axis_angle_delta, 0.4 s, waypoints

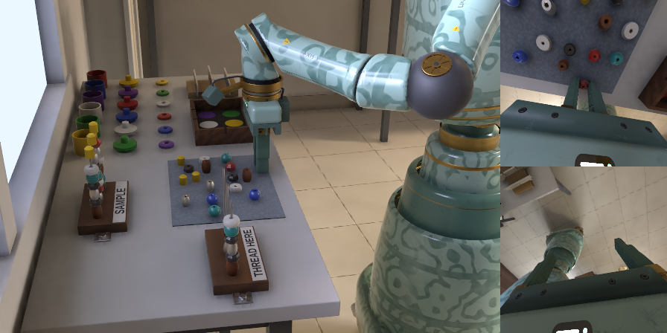R 334 -307 276, 0 0 -100, 0 -100 0, 110. L 461 291 16, 0 0 -100, 12 -99 0, 18. Camera 501 1329 520, -2 -90 -44, -100 2 -1

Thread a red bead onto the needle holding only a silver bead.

left position: 0.0 0.3 2.4; rotation: 0.03 -1.00 -0.05 0.1; gripper: 0.0
